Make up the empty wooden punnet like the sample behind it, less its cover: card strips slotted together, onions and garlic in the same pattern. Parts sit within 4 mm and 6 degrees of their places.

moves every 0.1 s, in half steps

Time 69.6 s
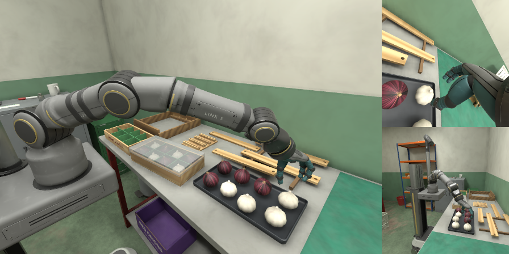C523 R567587350506600502598493516053t513507604i518572605m503572605e463521348

R505516497
hold
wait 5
R500498502
hold
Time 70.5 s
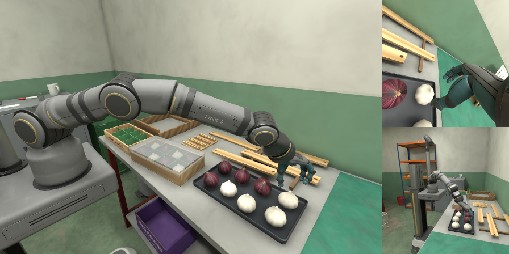C523 R567588350507600501599493516053t513507604i518572605m503572605e463522348

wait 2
Ri500501500m500499500
Rt500496501i499505501m500491498
Rt500490500i497511500m501472483
Rt500486499i496514498m502468467
Rt500487498i496511497m502477465
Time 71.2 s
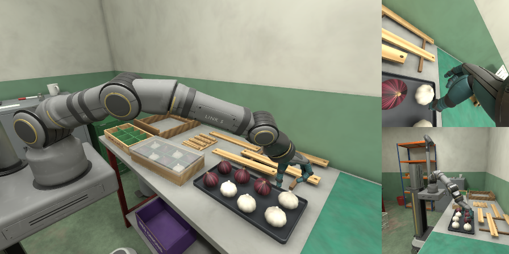C523 R567588350507600501599493516053t513500605i516581606m504552595e463522348

Ri497506498m501491478
hold
Rm500499495
Rm500500496
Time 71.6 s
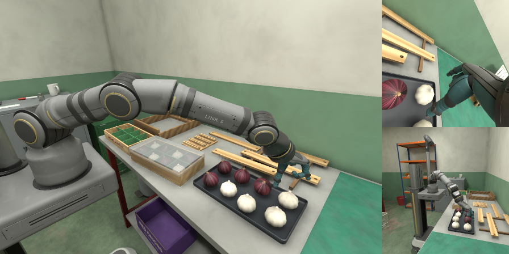C523 R567588350507600501599493516060t513490603i513589603m505536565e463522348

hold
hold
hold
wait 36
R503514505499500506500t500510501i500489502
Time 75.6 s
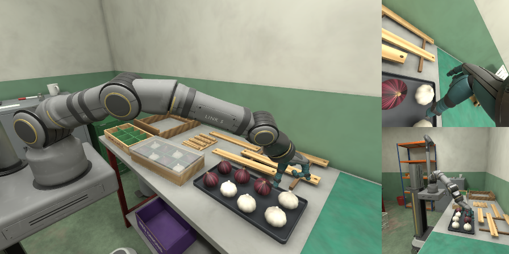C523 R567588350507600501599493516060t513490603i512588604m505536563e463522348

R505528509498500512500
R507546509498500512500t500508501i500491501
R503552505499500508500t500506500i500495500
R502556502t500505501i500496501
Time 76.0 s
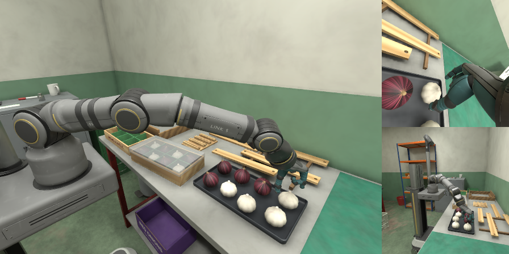C523 R568595351501600500599499516044t513500604i513577605m505536563e466532351

R500552502t500502500i500499500
R500542502t500503500i500496500
R500528502t500508500i500492500m500500498
R500514500t500501500i500501500m500501500
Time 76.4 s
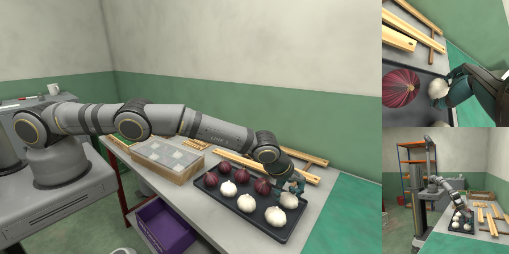C523 R568603351501600500599499516037t513505605i513572606m505536562e466537351

Rt500498500m500500501
Rm500500501
Rt500501500i500498500
Rt500504500
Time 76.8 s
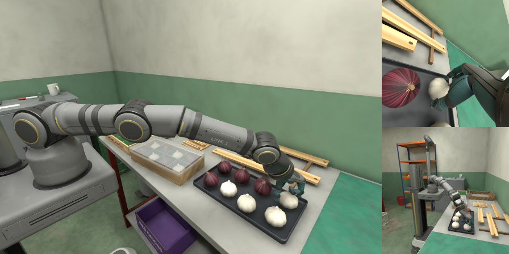C523 R568604351501600500599499516038t513505605i513574606m505537563e467538351

Ri500497500
Rt500504500i500497500
Ri500497500
Rt500503500i500496500
Rt500503500
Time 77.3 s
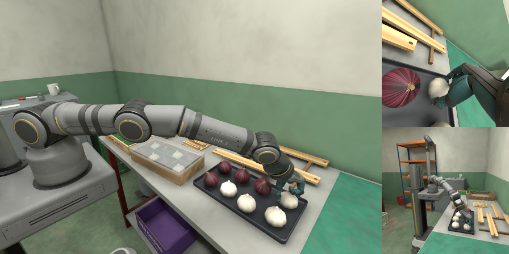C523 R568604351501600500599499516032t513509605i513570606m505537563e467538351

Rt500499500i500499500
Rt500505500i500495500m500500499
Rt500511499i501489499m500500497
R500498500t500514498i501487498
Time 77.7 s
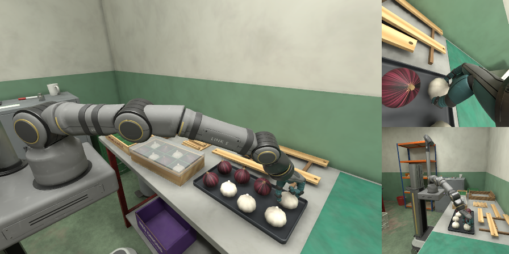C523 R568603351501600500599499516029t513510605i513568606m505537561e467538351

R500486500m500500497
R500470502t501515498i501485498m500500497
R499444504
R498428514500502500500m500500497
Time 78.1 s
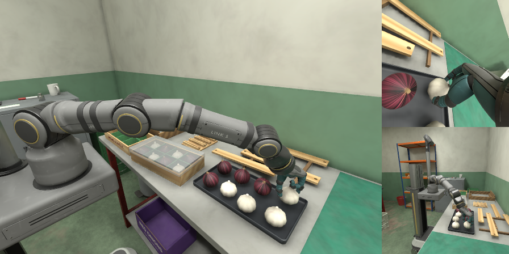C523 R568599351501600500599499516029t513511604i512567605m505537558e466534351

R493422543500502502500
R487430577499502504500
R479450604499502506500m500500498
R472468619499502506500
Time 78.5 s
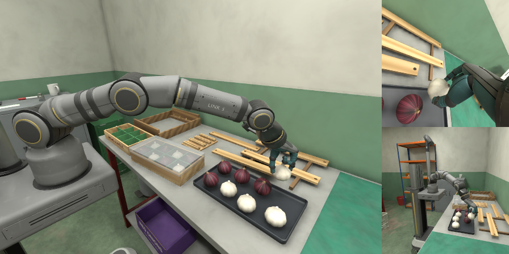C523 R566586365499600500599501514029t513511605i512567605m505537555e465523357

R466482624499502506500
R461490625499502506500m500501498
R458494623499502508500
R454496622499502506500
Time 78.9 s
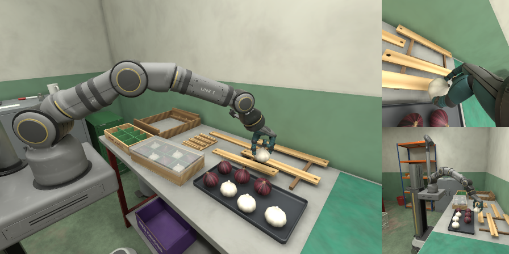C523 R558585387495600499599505513029t513511605i512567605m505538553e461515369

R450496620497504506500
R444496617
R441496614
R437494613500502502500e465474555
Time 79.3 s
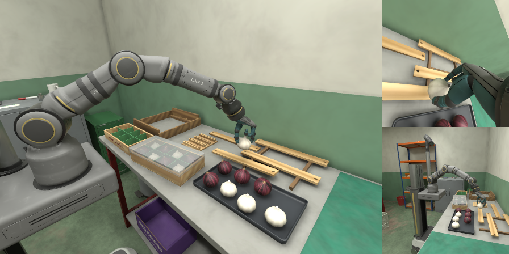C523 R548584408493600498599507511029t513511605i512567605m505538553e456510381

R433494611
R429496610500502502500
R426496605500502500500
R422496603500504500500
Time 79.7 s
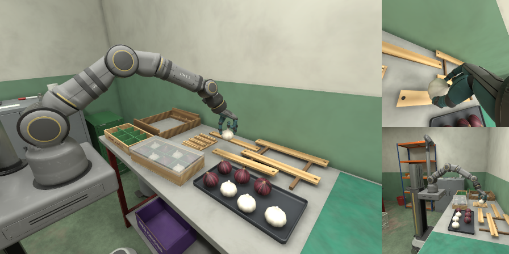C523 R536583428492600498599508509029t513511605i512567605m505538553e449506391

R419494600
R415496598
R412496595500502500500
R410494593
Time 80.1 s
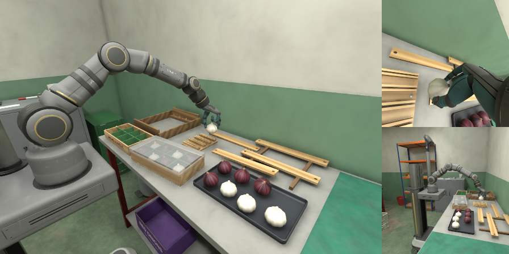C523 R520583446493600498599507508029t513511605i512567605m505538553e439504400

R407494588502504500500
R405496586
R399496583
R398496581500502500500
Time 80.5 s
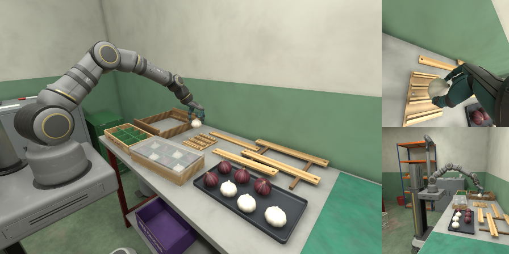C523 R503582462493600499600507506029t513511605i512567605m505538553e429502407

R396494576
R395496572500504500500
R392496567
R390496565500502498500
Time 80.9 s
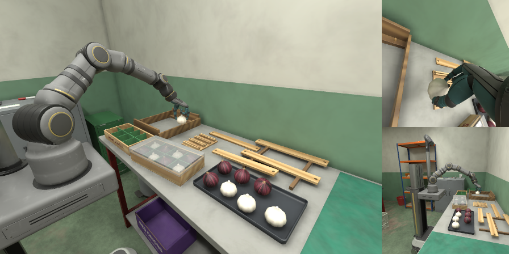C523 R484581475493600499600507504029t513511605i512567605m505538553e419503412

R387494561500502498500
R385496558
R382494554500504500500
R382496550
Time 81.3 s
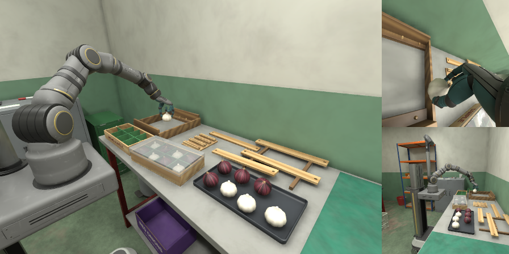C523 R463581485495600499600505502029t513511605i512567605m505538553e409504415

R379494545
R380496541500502500500t499515498i502486498
R378494537
R377496533502504500500
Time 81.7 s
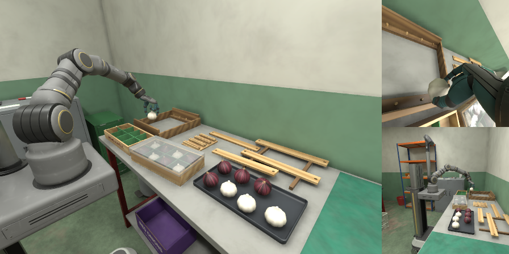C523 R443580492495600499600505501029t512511604i513567605m505538553e400507417

R376496528
R374496526500504500500
R373498520t502515498
R374500516500502500500
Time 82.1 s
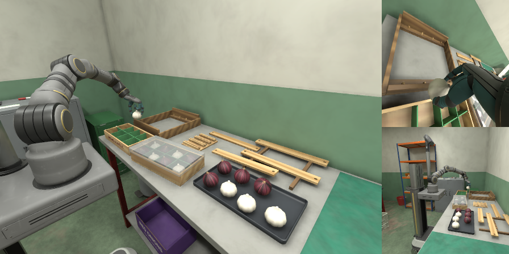C523 R417580498496600500600504499029t512511604i513567605m505538553e391511419

R383506511
R397518508500502500500
R429534503
R462546500
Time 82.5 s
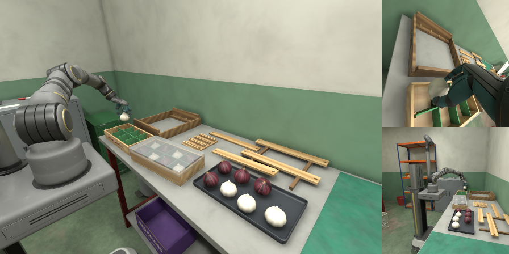C523 R401583499496600500600504498029t512511604i513567605m505538553e384518420

R486544500
R498532500
R502518498
hold
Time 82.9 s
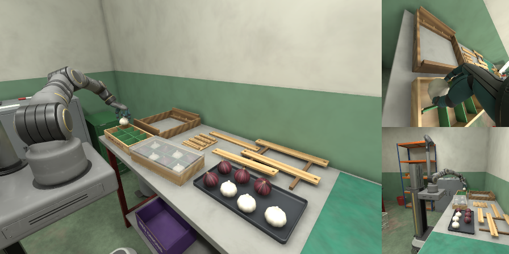C523 R399589499496600500600504498029t512511604i513567605m505538553e383521421

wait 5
R504498499
hold
hold
Rt502515498
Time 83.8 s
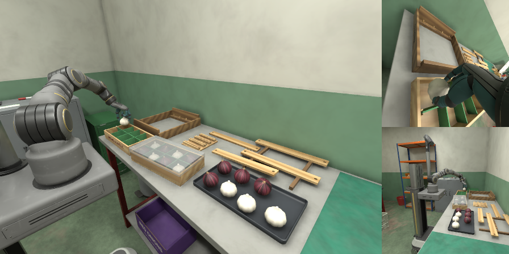C523 R400590499496600500600504498029t512511604i513567605m505538553e383521421

hold
hold
R501510496
R501522496500500498500
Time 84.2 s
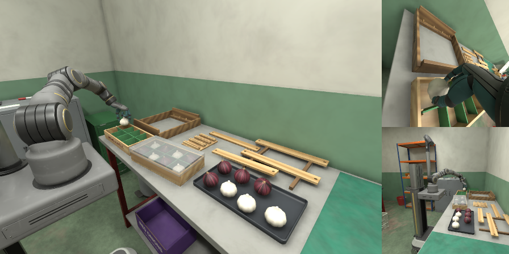C523 R400591499496600500600504498029t513511605i513567605m505538553e383521421

R501534496
R502538498
R502540498
R502538498
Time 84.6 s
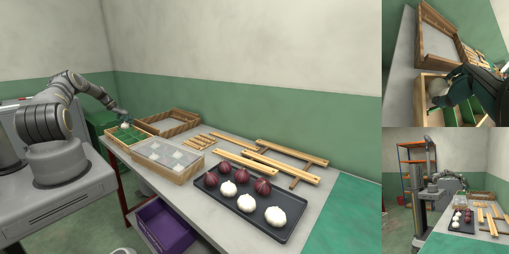C523 R400597499497600500600503498029t513511605i513567605m505538553e383524422

R500534498
R500528500502500500500
R502520500
R502512500
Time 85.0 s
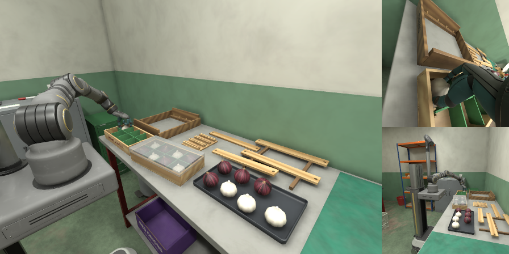C523 R400602499497600500600503498029t513511605i513567605m505538553e383527423

R502506498
Rt501511499i501489499
Rt500504500i500496500
Rt500499500i500501500
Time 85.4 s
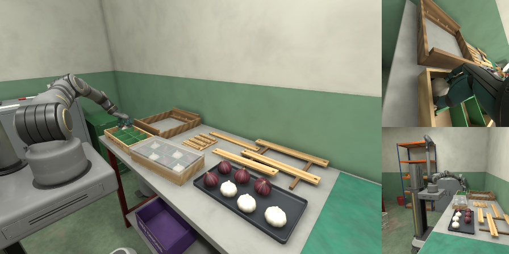C523 R400603499497600501600503498031t513509605i513568606m505538553e383528423

Rt500499500i500501500
Rt500498500i500502500
Rt500498500i500502500
R502498500
R502496500
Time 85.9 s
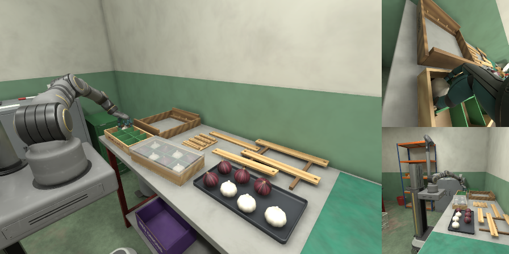C523 R400603499497600501600503498033t514508605i513570606m505538553e383528423

R502492500t499498500i500502500
R502484498
R502476498
R500464498
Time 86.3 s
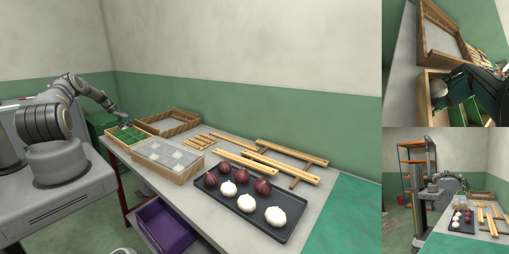C523 R400602499497600501600503498035t513507605i513571606m505538553e383526422

R505452495500502500500t500496500i500504500m500499504
R526446478500508500500m500498506
R550446457500514500500m500499506
R573460437498520500500m500500505
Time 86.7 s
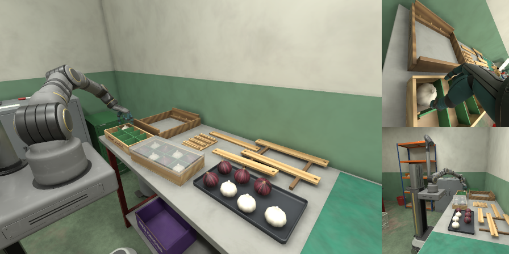C523 R404592496497600501600503494039t513504605i513575606m505536558e383518420

R588474423498526500500m500501504
R597488417498528500500
R597494413500528500500
R597498413498528500500m500500501
